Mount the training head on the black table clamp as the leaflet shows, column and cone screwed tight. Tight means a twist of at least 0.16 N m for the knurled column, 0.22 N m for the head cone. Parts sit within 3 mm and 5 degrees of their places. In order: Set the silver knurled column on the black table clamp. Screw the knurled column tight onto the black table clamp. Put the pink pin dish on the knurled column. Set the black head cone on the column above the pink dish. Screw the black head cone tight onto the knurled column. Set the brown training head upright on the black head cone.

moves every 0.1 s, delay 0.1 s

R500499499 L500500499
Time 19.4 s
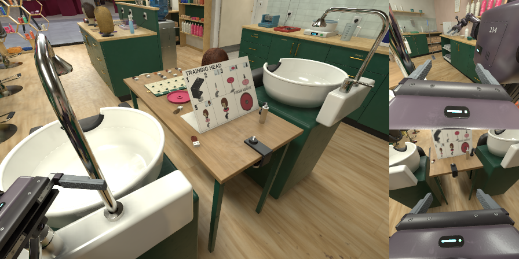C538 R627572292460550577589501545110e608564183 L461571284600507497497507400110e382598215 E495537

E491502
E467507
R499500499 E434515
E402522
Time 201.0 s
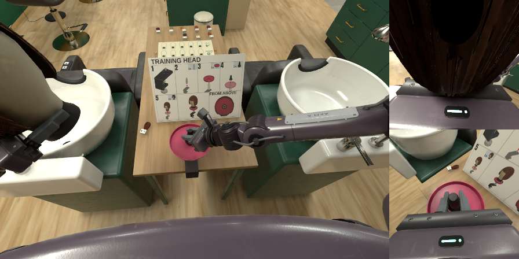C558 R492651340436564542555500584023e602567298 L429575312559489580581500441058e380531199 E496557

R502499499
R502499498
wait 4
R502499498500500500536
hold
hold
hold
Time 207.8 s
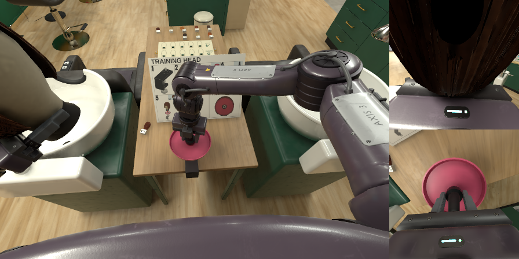C558 R497657337500600500587500451041e562563314 L430575312559489580581500441058e381531199 E496557

R501499499500553500500e496498501
R501499499500553499500e494497501
R501499499500553500500
R501499499500553500500e498499500
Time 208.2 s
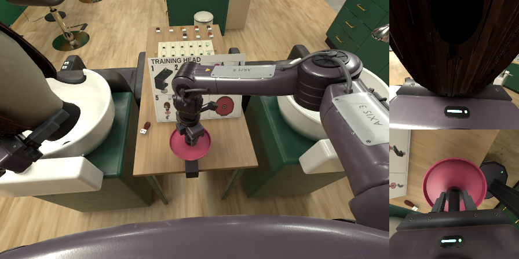C558 R497657337500600500535500406041e562563314 L430575312559489580581500441058e381531199 E496557

R501499499500554500500
R501499499500553500500e498499500
R501499499500553500500e495498501
R501499499500553500500e495499501
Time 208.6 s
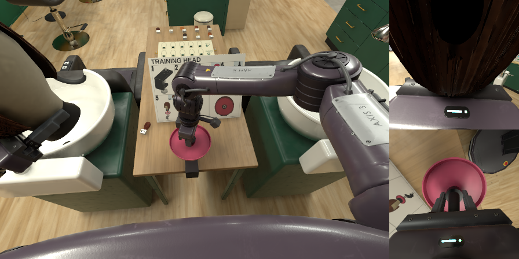C558 R497657337500600500456500410041e562562314 L430575312559489580581500441058e381531199 E496557

R501499499500553500500e497503500
R501499499500552500500e497502500
R501499499500535500500
R501499499500514500500
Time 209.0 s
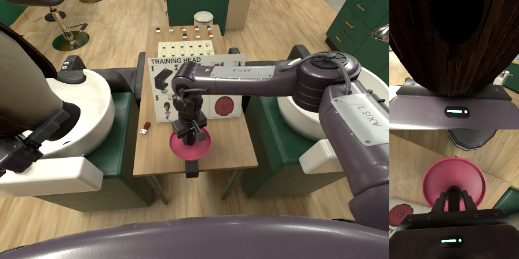C558 R497657337500600500408500461041e562563314 L430575312559489580581500441058e381531199 E496557

hold
hold
R501499499500500500510
hold
hold
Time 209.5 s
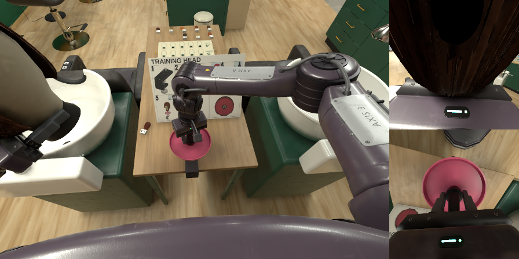C558 R497657337500600500407500462047e562563314 L430575312559489580581500441058e381531199 E496557

hold
R502499499500491500500
R502499499500471500500
R501499498500454501500e495486502
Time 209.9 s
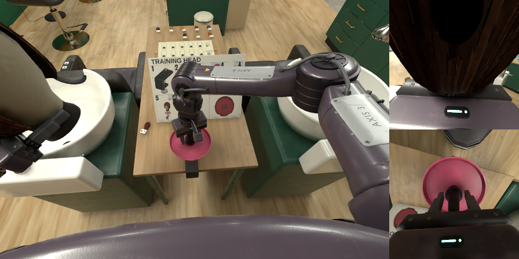C558 R497657337501600499412500452051e562562314 L430575312559489580581500441058e381531199 E496557

R501499498500448501500
R501499499500447500500
R501500499500447500500
R502499499500447500500e491484501
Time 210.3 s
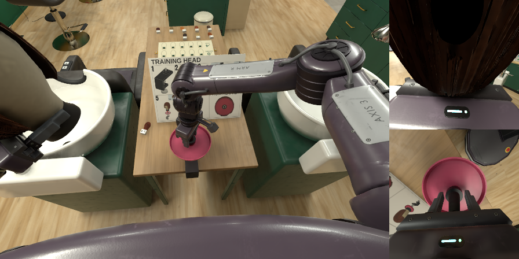C558 R497657337500600499472500404051e560556314 L430575312559489580581500441058e381531199 E496557

R502499499500447500500
R501499498500447501500
R501499498500447501500e492483500
R501499499500447500500
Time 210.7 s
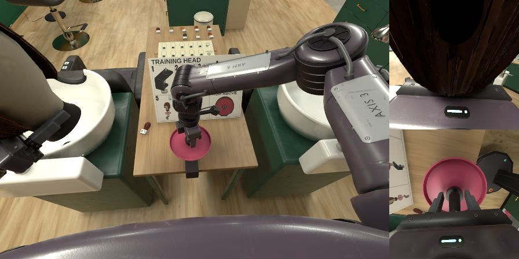C558 R497658337500600499551499414051e557548315 L430575312559489580581500441058e381531199 E496557

R501499499500447500500
R501499499500447500500
R502499499500447501500e495494499
R502499499500447501500e500501500
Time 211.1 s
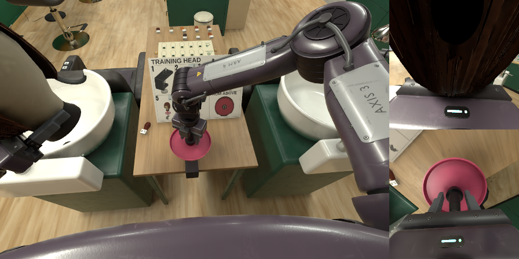C558 R497657337501600499598499478051e553543314 L430575312559489580581500441058e381531199 E496557

R502499499500447500500e499501500
R501499499500447500500e497500500
R501499499500447501500e498500500
R501500498500447501500e498502500
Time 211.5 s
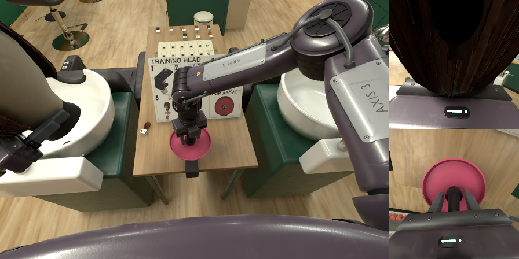C558 R497657337500600500583500556051e553543314 L430575312559489580581500441058e381531199 E496557

R501499498500447500500e498502500
R501499499500447500500e498502500
R502499499500447500500e498501500
R502499499500448500500e498501500
